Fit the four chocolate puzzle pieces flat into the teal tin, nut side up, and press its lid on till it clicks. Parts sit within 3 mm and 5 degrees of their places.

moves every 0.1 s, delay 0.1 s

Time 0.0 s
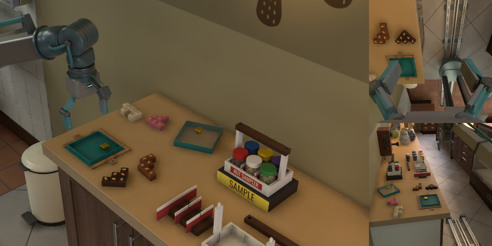C533 R441679533500600500428500430096e420631543

hold
R497501505500499500500
R493503512500497500500
R485505525500489500500
R477508539500477500500
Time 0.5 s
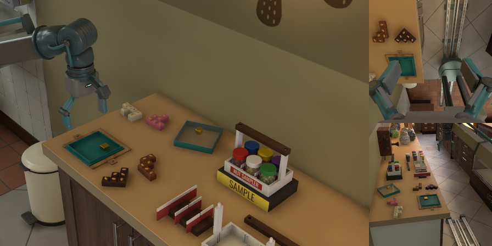C533 R439680536500600500431500428096e418632546

R469510550500466500500
R465511558500459500500
R462512562500455500500
R461512563500453500500
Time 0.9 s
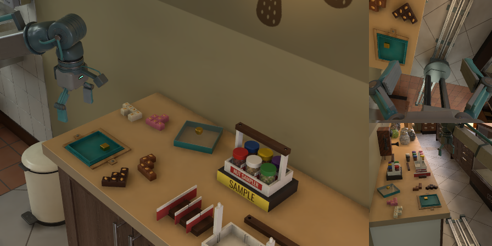C533 R430683550500600500460500409096e410635557

R461513564500453500500
R461513564500452500500
R463513562500454501500
R465512559501456501500
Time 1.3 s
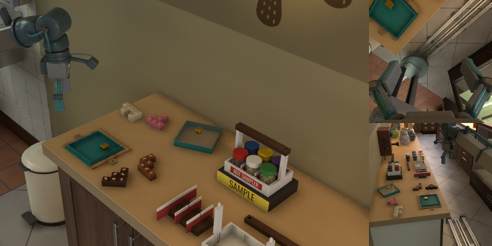C533 R417687571501600499511499401096e396639575

R468511552501462501500
R473509545501469500500
R479507536500478500500
R485505526500487500500
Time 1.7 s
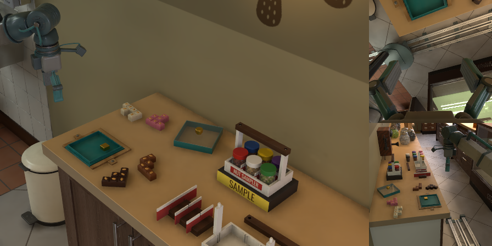C533 R406691588500600500552500414096e383643593

R490503516
hold
hold
hold
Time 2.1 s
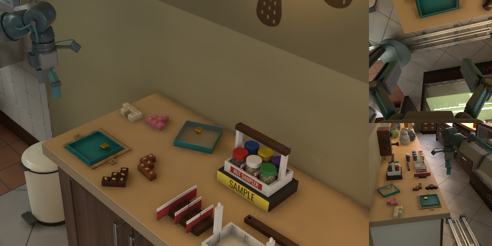C533 R404692592500600500556500417096e381644596

R500500501
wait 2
B505500500
B517500500
B532500500
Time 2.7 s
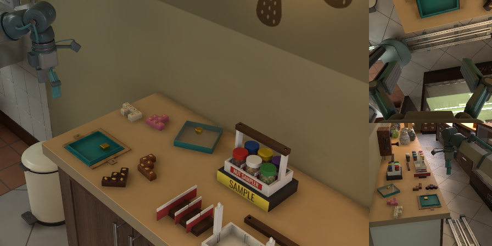C533 R404691592500600500556500417096e383644594

B545500501
B554500501
B556500501
B553500501
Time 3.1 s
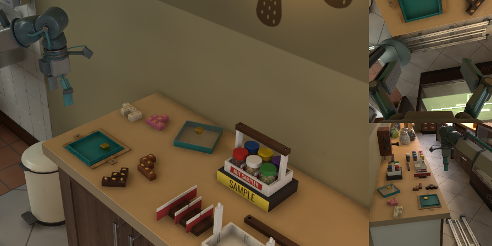C533 R419691577500600500556500417096e398644579

B544499501
B531499500
B515500500
hold
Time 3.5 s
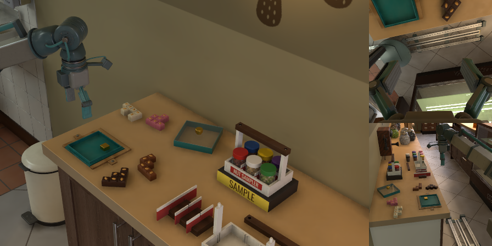C533 R430692565500600500557500417096e407644570

hold
hold
hold
hold
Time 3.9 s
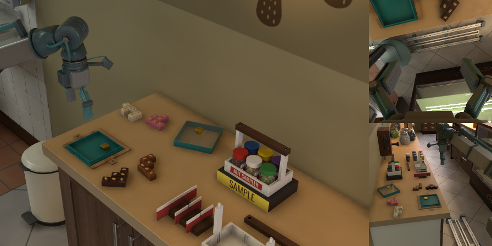C533 R430691565500600500557500418096e408644569

hold
R504508499500502500465
R510517498500505500500
R520534496500512500500
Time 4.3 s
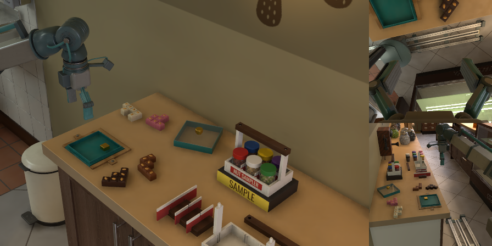C533 R431693565500600500556500417093e408644569

R530549495500521500500
R537563493500529500500
R541571493500533500500
R538572493500533500500
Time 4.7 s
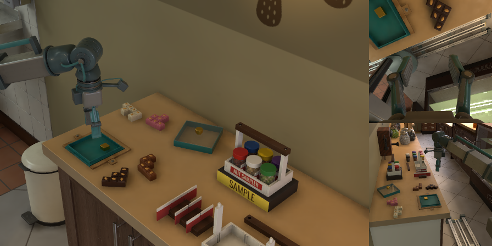C533 R440708564500600500535500406061e415656568

R532569494500531500500
R521561496500525499500
R512552498500519499500
R505539499500512499500
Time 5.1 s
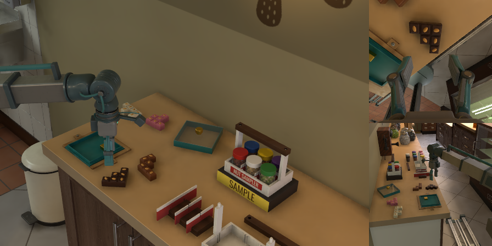C533 R450730562499600500504500400061e426675566

R502527500
R501515500
hold
hold
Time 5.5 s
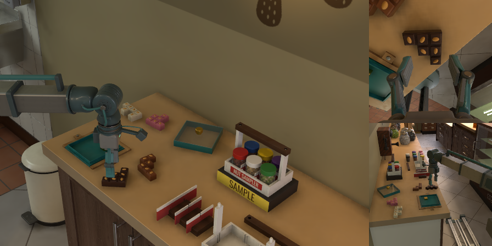C533 R451739562500600500496500400061e426684566

hold
hold
R500509501
R500518501
R500523501
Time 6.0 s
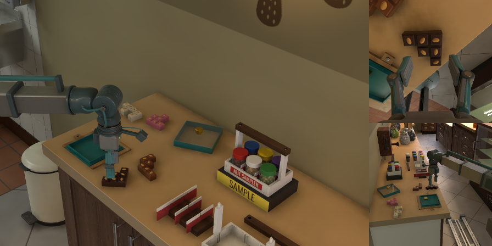C533 R451740562500600500496500400061e426685566

R500522501500501500500
R500515500
hold
hold
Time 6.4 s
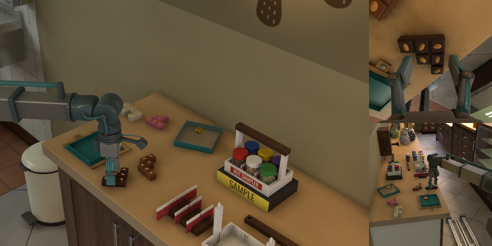C533 R451746562500600500495500400061e426691566

hold
hold
R500500500500500500480
hold
hold
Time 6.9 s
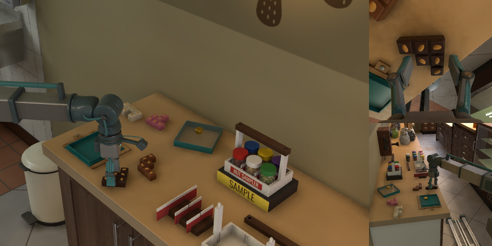C533 R451747562500600500495500400058e426691566

hold
hold
hold
R500500500500500500493
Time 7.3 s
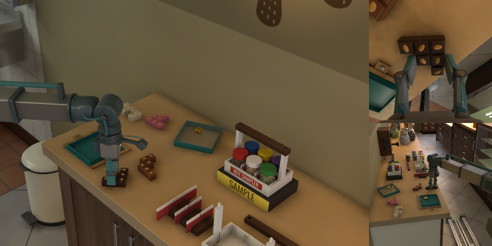C533 R451746562500600500495500400047e426691566

R500500500500500500504
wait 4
R500491500
R500481501
R498468504500505500500
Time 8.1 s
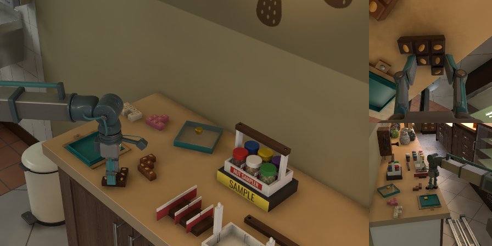C533 R451745562500600500495500400047e426691566

R495461508500512500500
R490464515500525500500
R486472522500536500500
R482482527500543501500
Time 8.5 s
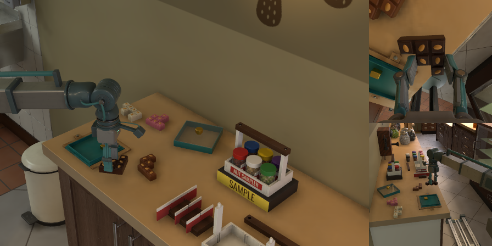C533 R449733566500600500473500404047e424680570

R480489530500546500500
R479494532500547500500
R479497533500548500500
R479499533500549500500
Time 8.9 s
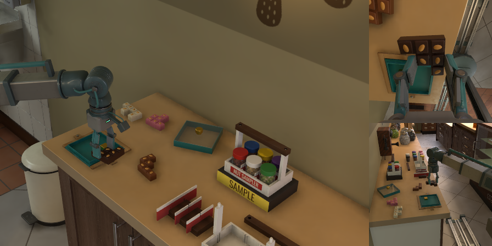C533 R442731576500600500430500429047e417678578

R479500533501549500500
R479500532501549500500
R479500533501548500500
R479499533500548500500
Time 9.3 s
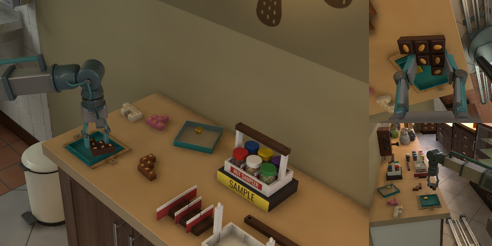C533 R435731586500600500403500475047e410678587

R479499533500548500500
R479500533500548500500
R479502533500548500500
R480504532500548500500
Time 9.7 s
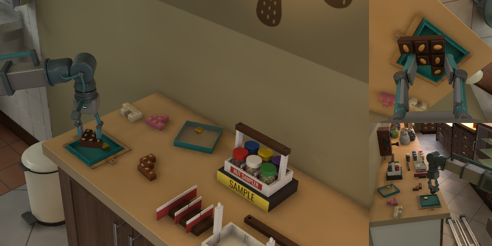C533 R428731596500600500404500527047e403678596

R481507530501546500500
R484514525501539500500
R487521519501529500500
R492523511500518500500
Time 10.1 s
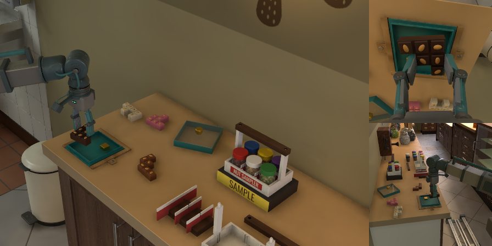C533 R423733604500600500423500563047e399680602

R496520505
R499513502
hold
hold
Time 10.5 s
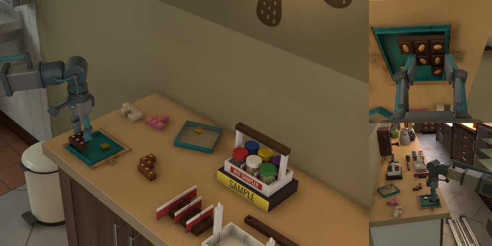C533 R422740606500600500430500572047e397686604

hold
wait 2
R500501501500501500500
R500503501500502500500
R501506501
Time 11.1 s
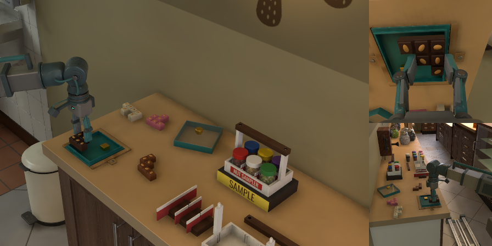C533 R422740606500600500431500572047e397686604

R501507501
R500507501
R500507500
R498506500
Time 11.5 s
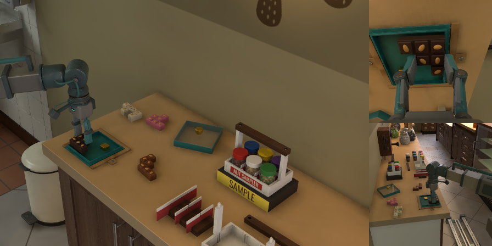C533 R422742607500600500432500573047e397688604

R497506500
R497506500
R498506500
hold
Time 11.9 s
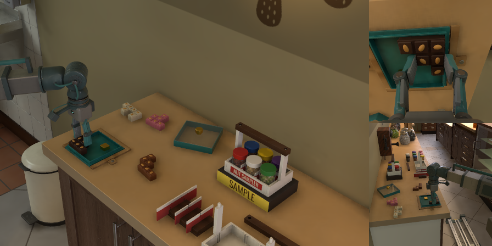C533 R421744607500600500432500573047e396690604

hold
R500501500
hold
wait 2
R500500500500500500538
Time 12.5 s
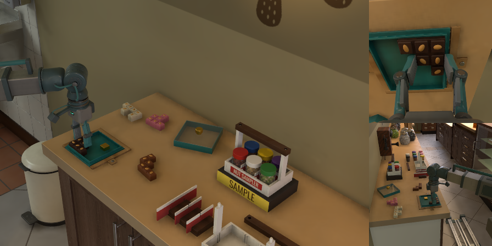C533 R421745607500600500432500573047e396691604

hold
hold
hold
hold
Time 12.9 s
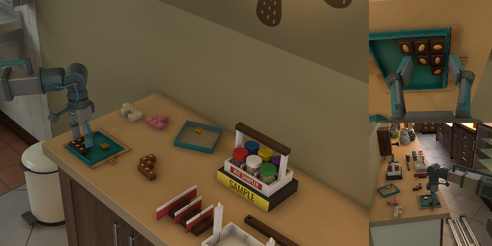C533 R421745607500600500432500573068e396691604

hold
hold
hold
R500491500
R502483501
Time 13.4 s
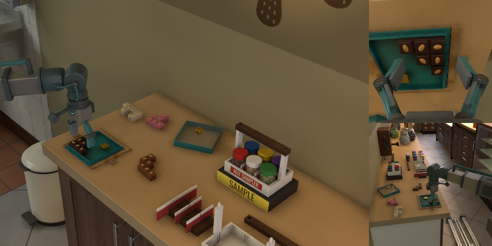C533 R421745607500600500432500573085e396691604

R511477506
R523476513
R543481523500498500500
R559488532500497500500
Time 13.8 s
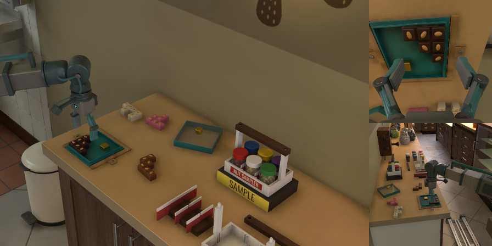C533 R425738609500600500432500573085e399686606

R571494539500496500500
R577498542500496500500
R578499543500496500500
R578500543500496500500
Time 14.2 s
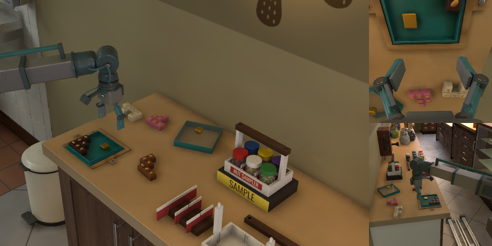C533 R447736621500600500429500570085e419683616

R574500541500496500500
R567501538500496500500
R556503531
R543506524501498499500
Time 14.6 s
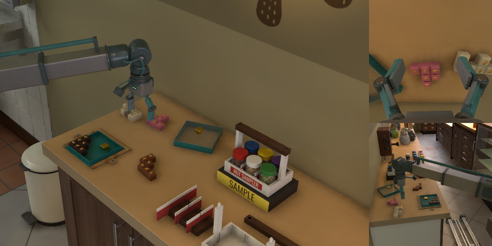C533 R469736635499600500426500567085e443682629

R528510515
R514512508
R506510503500499500500
hold
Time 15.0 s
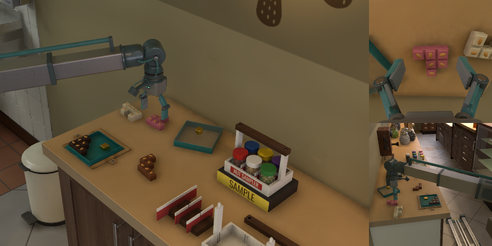C533 R478739640500600500425500566085e454684634

hold
hold
hold
R500508500
R501515500
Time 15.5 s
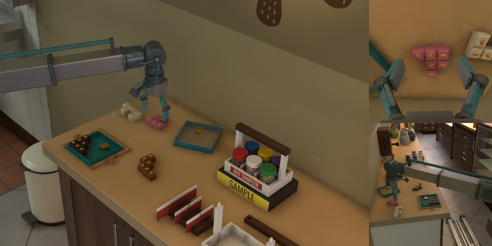C533 R479740640500600500424500565085e454686635

R501520500
R501518500
R500513500
hold
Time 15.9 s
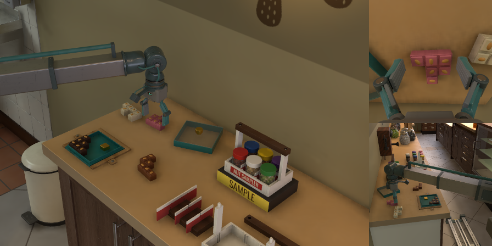C533 R479746640500600500424500565085e455691635

hold
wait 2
R500500500500499500481
hold
hold
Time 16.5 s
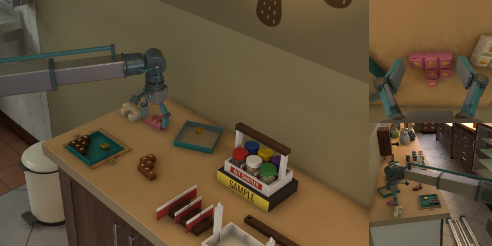C533 R479747640500600500424500565085e454692635

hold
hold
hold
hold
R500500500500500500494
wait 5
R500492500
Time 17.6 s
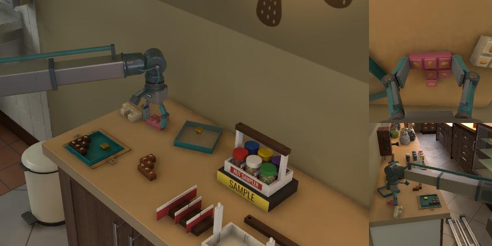C533 R479747640500600500424500565070e454692635

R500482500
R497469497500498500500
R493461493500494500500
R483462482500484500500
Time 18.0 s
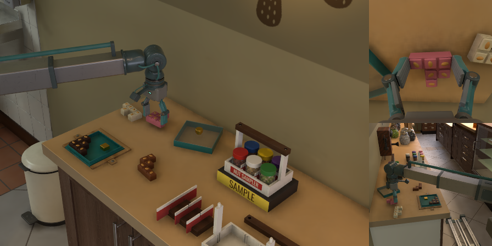C533 R478741640500600500423500564071e454685634

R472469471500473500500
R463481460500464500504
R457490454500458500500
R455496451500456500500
